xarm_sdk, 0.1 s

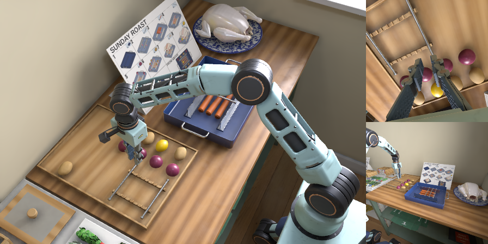R 612 77 104, 0 0 -100, 98 -20 0, 19. Base. Camera 130 609 1148, 31 -55 -78, -87 -49 0
arm.set_servo_cartesian([612.4, 76.5, 104.3, -179.9, 0.3, 78.3])
arm.set_gripper_position(120)
base.move(0.0, 0.0, 0.0)

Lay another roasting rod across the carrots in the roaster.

arm.set_servo_cartesian([622.5, 122.2, 97.4, -179.6, -0.1, 86.3])
base.move(0.0, -0.1, 0.0)
